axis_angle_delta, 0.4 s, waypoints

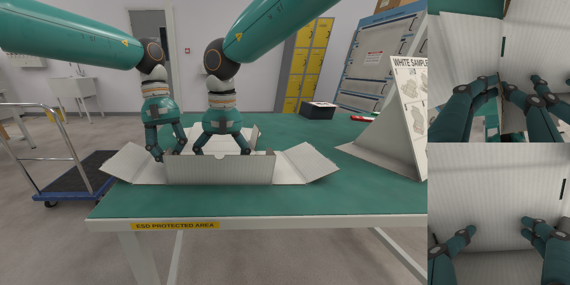R 534 -21 18, 1 -2 -100, 0 -100 2, 77, tips 0 -48 145, 12 46 146, -12 47 146. L 534 108 35, -22 -15 -97, 3 -99 14, 0, tips 0 7 145, 12 -8 146, -12 -6 144. Base. Head 0 26. Camera 196 0 240, 90 0 -43, 0 -100 0

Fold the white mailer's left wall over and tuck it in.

right position: -0.2 -0.4 -1.8; rotation: -0.92 0.38 -0.06 1.7; gripper: 7.6; thumb: 0.0 0.1 0.1; index: 0.0 0.0 0.1; middle: 0.0 -0.1 0.0
left position: 0.2 0.0 -0.1; thumb: 0.0 -2.5 -1.6; index: 0.0 1.9 -1.0; middle: 0.0 1.8 -0.7
base: 0.0 0.0 0.0
